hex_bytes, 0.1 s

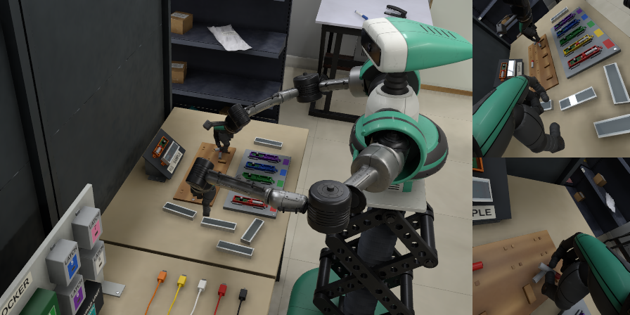R 4 1073 1572, 1 100 0, -39 0 92, 1, tips 18 34 107, 19 55 108, 6 44 65, -10 41 57, -22 42 52. L -25 988 1157, 0 100 0, -6 0 -100, 25, tips 16 -19 106, 16 -74 108, 7 -44 74, -10 -40 66, -21 -39 59. Base. Camera 1946, 3 57 82, 100 -6 0

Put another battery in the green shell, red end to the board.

7E778E7FF80B8056B4FFF800800800800800800800800800800800800800800800800800800800800800BCD800800800800800800800800800800800800800800800800800800
